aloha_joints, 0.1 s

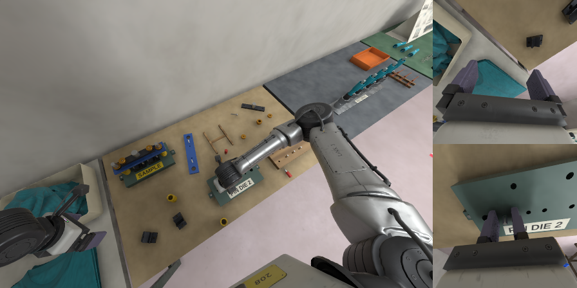R joints 72 35 -112 126 58 -74 92, 324 -118 40, 0 0 -100, 12 -99 0, 26. L joints 112 75 -123 135 86 -78 9, 349 334 212, 0 0 -100, -76 -65 0, 94. Torso joints 370. Base. Head -24 62. Camera 218 -26 700, 42 -19 -89, -41 -91 0
[1.953, 1.311, -2.150, 2.358, 1.494, -1.356, 0.159, 1.00, 1.254, 0.619, -1.951, 2.202, 1.010, -1.297, 1.598, 0.28, 0.370, 0.000, 0.000, 0.000, -0.421, 1.090]

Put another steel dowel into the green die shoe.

[1.952, 1.309, -2.150, 2.357, 1.494, -1.354, 0.160, 1.00, 1.286, 0.623, -1.947, 2.227, 1.039, -1.307, 1.606, 0.28, 0.370, 0.000, 0.000, 0.000, -0.421, 1.090]
